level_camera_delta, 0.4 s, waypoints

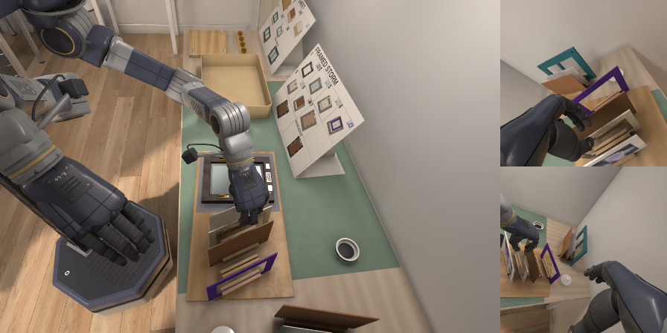R -181 410 190, 0 100 0, 89 0 -45, 96, tips 15 -12 123, 21 106 124, 4 106 125, -13 107 122, -28 104 102. L 25 600 316, 0 100 0, -45 0 89, 15, tips 15 -32 125, 24 -62 126, 7 -62 125, -10 -40 66, -22 -39 60. Base. Camera 765, 6 79 61, 100 -8 0

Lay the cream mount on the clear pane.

R500500499 L500530500500500500499t500500500i500500500m500500500r500500500l500500500 B500500500
